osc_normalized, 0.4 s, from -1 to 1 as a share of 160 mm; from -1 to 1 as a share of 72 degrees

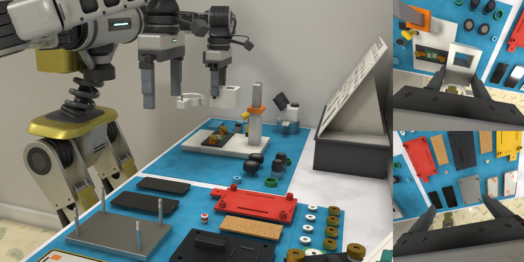R 380 -300 1036, 0 0 -100, 0 -100 0, 110. L 353 138 964, 0 0 -100, 0 -100 0, 56. Base. Camera 723 -1021 1211, -34 89 -30, 93 36 1

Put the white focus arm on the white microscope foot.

[0.000, 0.000, 0.000, 0.000, 0.000, 0.000, -1.00, 0.209, 0.540, 0.394, -0.003, -0.008, 0.004, 0.15, 0.000, 0.000, 0.000]
